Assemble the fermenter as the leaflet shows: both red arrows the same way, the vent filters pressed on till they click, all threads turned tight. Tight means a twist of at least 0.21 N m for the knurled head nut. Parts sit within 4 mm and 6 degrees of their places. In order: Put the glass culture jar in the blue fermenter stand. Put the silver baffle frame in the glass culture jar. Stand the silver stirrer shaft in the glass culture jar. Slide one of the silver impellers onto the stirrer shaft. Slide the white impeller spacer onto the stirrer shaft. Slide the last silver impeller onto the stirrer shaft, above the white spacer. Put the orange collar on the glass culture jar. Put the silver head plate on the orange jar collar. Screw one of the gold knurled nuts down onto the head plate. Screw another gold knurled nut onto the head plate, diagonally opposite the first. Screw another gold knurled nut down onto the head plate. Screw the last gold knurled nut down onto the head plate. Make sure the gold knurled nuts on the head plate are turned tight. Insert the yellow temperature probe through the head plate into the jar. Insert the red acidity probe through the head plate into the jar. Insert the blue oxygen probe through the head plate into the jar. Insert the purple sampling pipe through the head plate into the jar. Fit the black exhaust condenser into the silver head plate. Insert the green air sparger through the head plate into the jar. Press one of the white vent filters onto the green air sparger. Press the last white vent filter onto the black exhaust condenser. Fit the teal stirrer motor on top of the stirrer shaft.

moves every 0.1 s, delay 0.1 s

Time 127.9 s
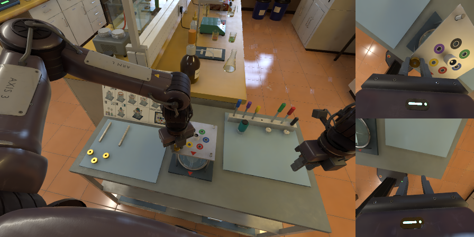C551 R594624298500600500600500506034e624534234 L499643327499600500595501530026e433542324

L499500499500555500500
L499500499500555500500e508487498
L498500499500555500500
L498500499500555500500
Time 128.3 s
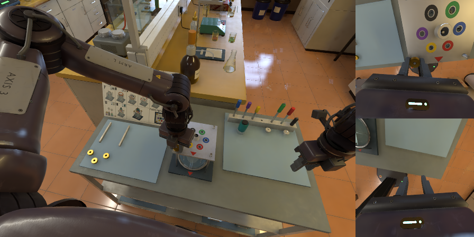C551 R594624298500600500600500506034e625534234 L499643327500600500586501448026e436536323

L498500499500555500500
L498500499500555500500
L498500499500555500500e504497500
L498500499500555500500
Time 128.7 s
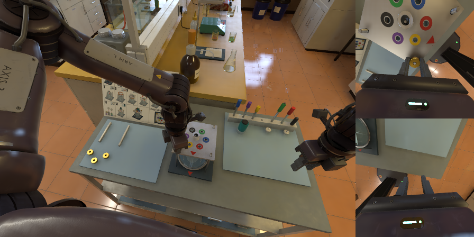C551 R594623298500600500600500506034e624534234 L499643327500600501528501404026e437531322

L498500499500555500500e500503501
L498500499500555500500
L498500499500555500500e500503501
L499500499500555500500
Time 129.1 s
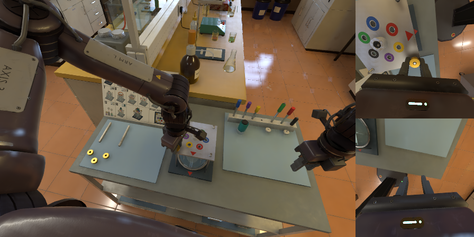C551 R594624298500600500600500506034e624534234 L499644327500600500447500415026e437531322

L499500499500553500500
L499500499500536500500
L499500500500514500500
hold
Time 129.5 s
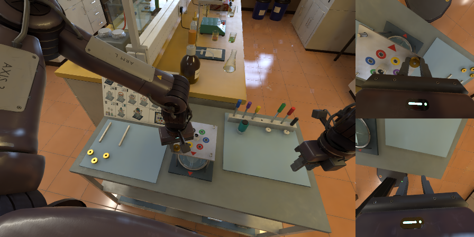C551 R594624298500600500600500506034e625534234 L499644327501600500402500479026e439529322

hold
L499500500501500500510
hold
hold
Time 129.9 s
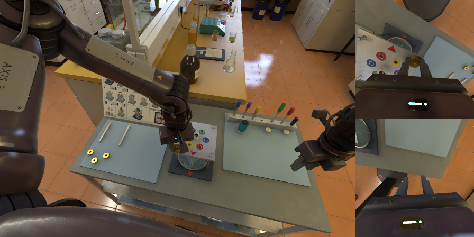C551 R594624298500600500600500506034e625534234 L499644327500600500401500485026e439529322

hold
hold
hold
L498499498500498500500
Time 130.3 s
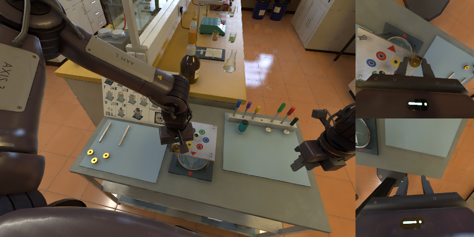C551 R594624298500600500600500506034e624534234 L499644327500600500401500485036e439529322

L498499498500480500500
L499499499500458500500
L499500499500447500500
L499500500500445499500
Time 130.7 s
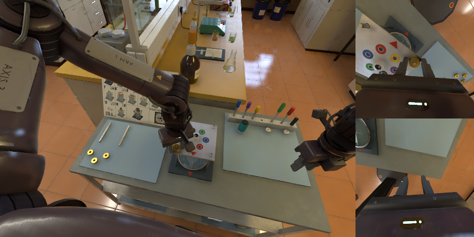C551 R594624298500600500600500506034e624534234 L499644327500600500411500454036e438531322

L499499500500445499500e495512502
L499499499500444500500
L499500499500444500500
L499500499500444500500
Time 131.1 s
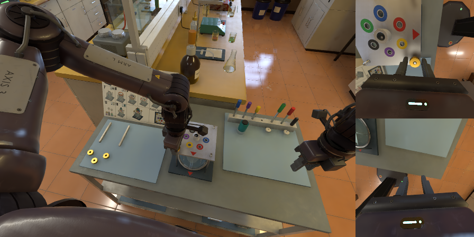C551 R594624298500600500600500506034e625534234 L499644326500600500476500403036e435537323

L499499499500445500500e498510501
L499499499500445500500
L499499499500445500500
L499500499500444500500
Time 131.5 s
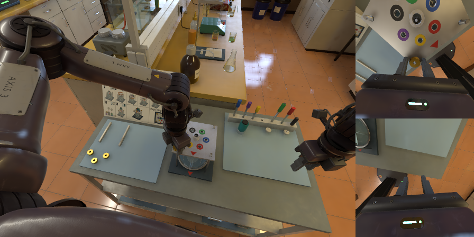C551 R594624298500600500600500506034e624534234 L499643327500600500558500418036e433542324

L499500499501444500500e499509501
L499500499501445500500
L499500499500445500500
L498500499500444500500e502499500
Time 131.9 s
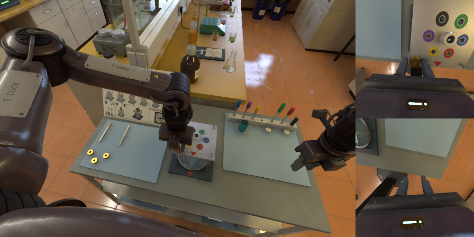C551 R594624298500600500600500506034e625534234 L499644326500600501600501490036e431547324

L499499499500444500500
L500498500500445500500e499504501
L499500499500445500500e501498501
L498501499500446500464
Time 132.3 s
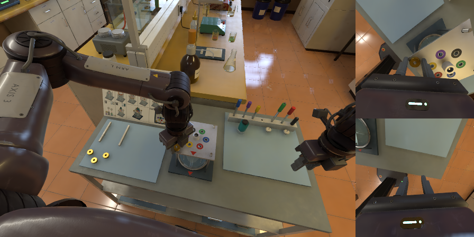C551 R594623298500600500600500506034e624533234 L499643326499600500579501561036e431547324

L499500499500463500500
L499499499500486500500
L499499499
hold
